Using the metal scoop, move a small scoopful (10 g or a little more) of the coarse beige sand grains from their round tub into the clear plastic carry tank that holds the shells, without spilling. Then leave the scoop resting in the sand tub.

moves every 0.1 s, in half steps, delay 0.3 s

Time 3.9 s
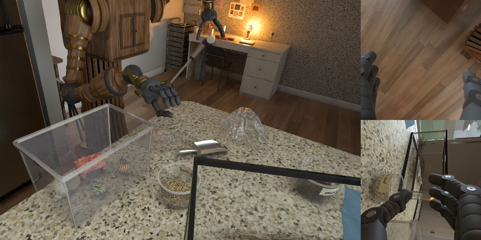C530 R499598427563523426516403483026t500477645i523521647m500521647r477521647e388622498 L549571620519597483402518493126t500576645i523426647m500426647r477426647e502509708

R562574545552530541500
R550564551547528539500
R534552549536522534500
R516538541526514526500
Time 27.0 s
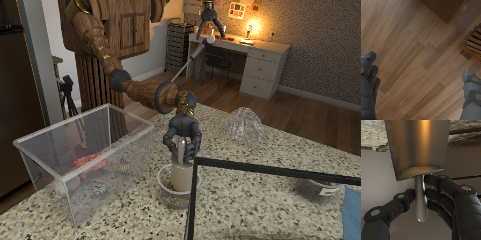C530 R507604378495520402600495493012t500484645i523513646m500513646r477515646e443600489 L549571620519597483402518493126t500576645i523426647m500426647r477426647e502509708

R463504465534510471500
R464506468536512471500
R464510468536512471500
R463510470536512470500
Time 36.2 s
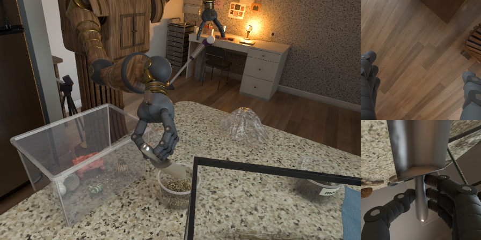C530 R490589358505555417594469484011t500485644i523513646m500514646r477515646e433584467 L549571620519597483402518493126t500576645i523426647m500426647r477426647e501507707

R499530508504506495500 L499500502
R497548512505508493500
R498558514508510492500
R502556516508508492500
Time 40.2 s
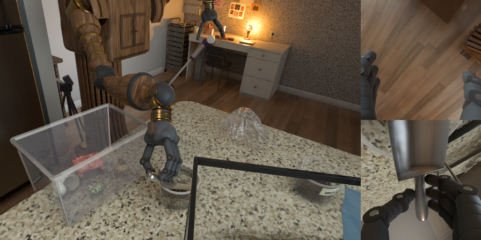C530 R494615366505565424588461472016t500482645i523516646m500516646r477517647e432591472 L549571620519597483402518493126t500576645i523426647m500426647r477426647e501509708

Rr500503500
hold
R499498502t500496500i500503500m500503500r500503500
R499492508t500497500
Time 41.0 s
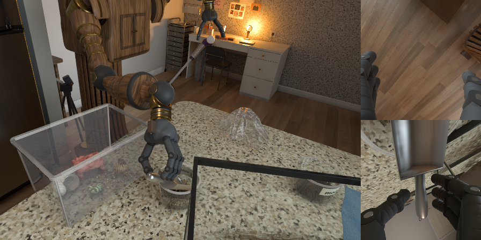C530 R494613367505565424588461472034t500474645i523524646m500525646r477525647e432592472 L550571620518597483402518493126t500576645i523426647m500426647r477426647e502509708

R504416532t500496500i500504500m500504500r500504500
R503404525t500495500i500505500m500505500r500504500
R498406521r500504500
R497424514t500495500i500504500m500504500r500504500
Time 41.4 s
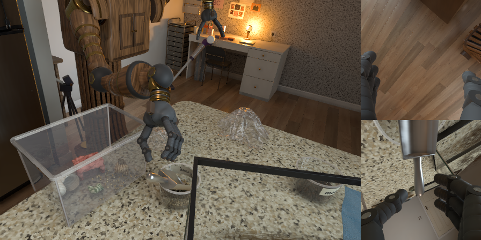C530 R493601374505565424588461473042t500470645i523529646m500529646r477529647e430594473 L549571620519597483402518493126t500576645i523426647m500426647r477426647e502509708

R496448509
R497474503
hold
hold
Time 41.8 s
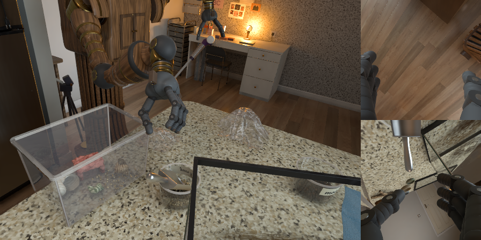C530 R493583379505565424588461473051t500465645i523533646m500534646r477533647e433589471 L549571621519597483402518493126t500576645i523426647m500426647r477426647e502509708

hold
hold
hold
hold
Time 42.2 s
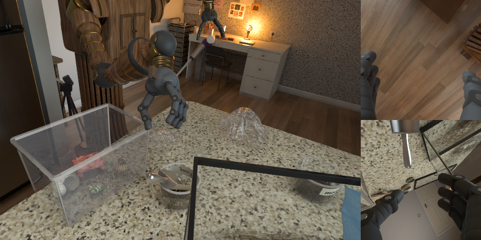C530 R493581379505565424588461472053t500464645i523534646m500534646r477534647e434588471 L549571620519597483402518493126t500576645i523426647m500426647r477426647e502509708

hold
R497498501
R496500500
hold
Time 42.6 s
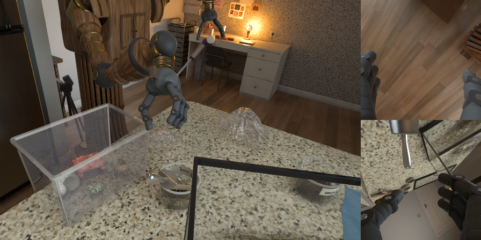C530 R493581379505565424588461473053t500464645i523534646m500534646r477534647e434588471 L549571621519597483402518493126t500576645i523426647m500426647r477426647e502509708

R499500497
hold
hold
R499498502
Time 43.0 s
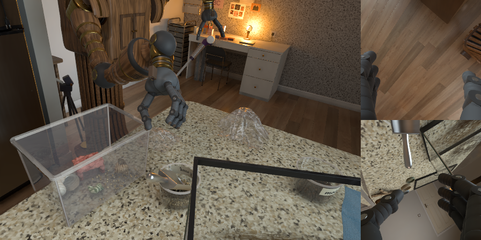C530 R493581379505565424588461472053t500463645i523534646m500534646r477534647e434588471 L549571620518597483402518493126t500576645i523426647m500426647r477426647e501507707

hold
R502500501
hold
hold
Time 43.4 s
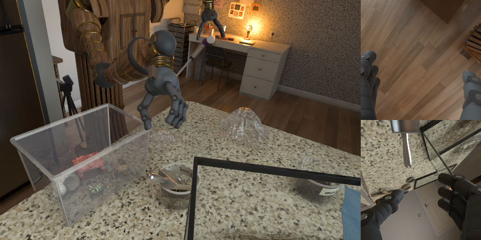C530 R493581379505565424588461472053t500463645i523534646m500534646r477534647e434588470 L549571620519597483402518493126t500576645i523426647m500426647r477426647e501508708

hold
hold
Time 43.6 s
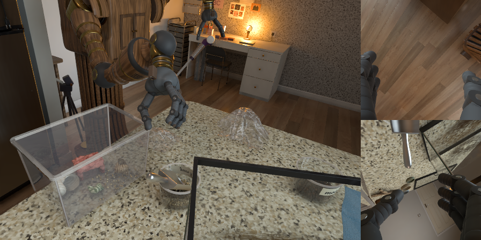C530 R493581379505565424588461472053t500463645i523534646m500534646r477534647e434588470 L549571620519597483402518493126t500576645i523426647m500426647r477426647e502508708

R497498501
R502500501
R506500502
hold
hold
hold
hold
R496500498
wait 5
L497498501
R497498501
R498500499
done
